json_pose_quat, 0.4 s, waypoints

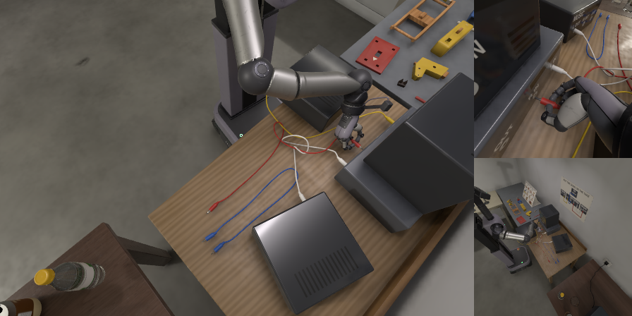R 550 -48 809, 52 35 -78, 8 -93 -37, 2, tips 15 28 91, 16 47 92, 6 37 55, -9 36 49. Base. Camera 651 -557 1560, -34 22 -92, 57 82 -2
{"arm": {"position": [0.550, -0.048, 0.809], "rotation": [0.190, -0.943, 0.014, -0.271], "gripper": 0.002, "thumb": [0.015, 0.028, 0.091], "index": [0.016, 0.047, 0.092], "middle": [0.006, 0.037, 0.055], "ring": [-0.009, 0.036, 0.049]}, "base": [0.000, 0.000, 0.000]}

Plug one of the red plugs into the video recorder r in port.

{"arm": {"position": [0.549, -0.049, 0.804], "rotation": [0.179, -0.942, 0.052, -0.280], "gripper": 0.000, "thumb": [0.016, 0.033, 0.089], "index": [0.016, 0.042, 0.089], "middle": [0.006, 0.037, 0.054], "ring": [-0.009, 0.036, 0.048]}}
